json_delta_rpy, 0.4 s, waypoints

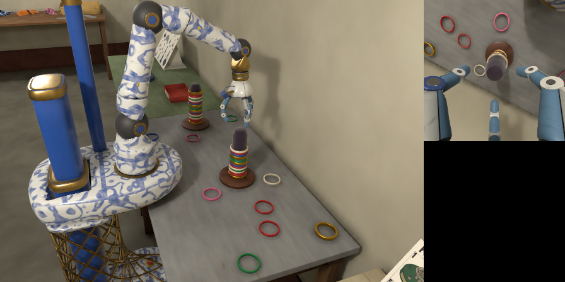R 455 -1 275, 2 -12 -99, 2 99 -12, 90, tips 0 -56 147, 45 26 146, -44 26 147. Base. Camera -9 -990 837, 29 80 -52, 95 -33 2

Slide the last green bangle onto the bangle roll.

{"arm": {"position": {"x": -8.6, "y": -26.4, "z": -0.4}, "grip": 0.47, "thumb": {"thumb_x": 0.0, "thumb_y": 14.1, "thumb_z": -2.1}, "index": {"index_x": -11.5, "index_y": -6.3, "index_z": -5.0}, "middle": {"middle_x": 10.2, "middle_y": -6.1, "middle_z": -5.0}}}
